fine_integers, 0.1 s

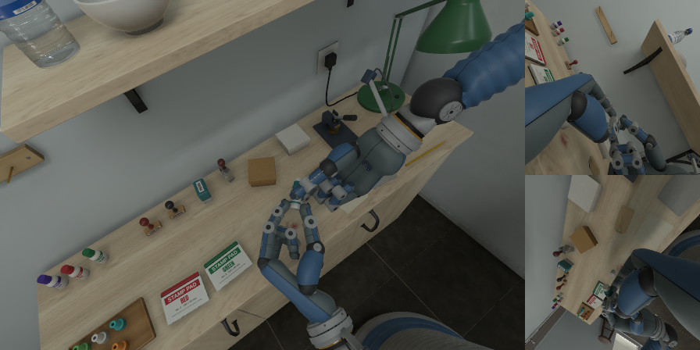R 646 99 981, 9 99 -11, 12 -13 -98, 6, tips 27 52 198, 29 95 200, 11 72 101, -19 69 90. L 624 133 973, 70 -69 17, -71 -71 0, 5, tips 24 -53 197, 31 -97 200, 11 -70 113, -19 -67 100. Camera 432 257 1485, 52 -20 -83, -54 -83 -14
64603,9861,98111,-16879,-334,-1717,580,2694,5192,19758,2918,9502,19990,1119,7222,10126,-1870,6904,8951,62431,13275,97330,15821,-6518,18858,459,2393,-5334,19706,3070,-9716,19971,1125,-7050,11282,-1866,-6721,9960

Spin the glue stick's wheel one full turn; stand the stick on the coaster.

64615,9864,98120,-16874,-334,-1712,0,2948,7363,19072,3218,7400,19292,1114,7222,10111,-1867,6909,8943,62431,13275,97314,15820,-6522,18854,0,2545,-5734,19656,3119,-9366,19921,1123,-7044,11288,-1864,-6719,9972
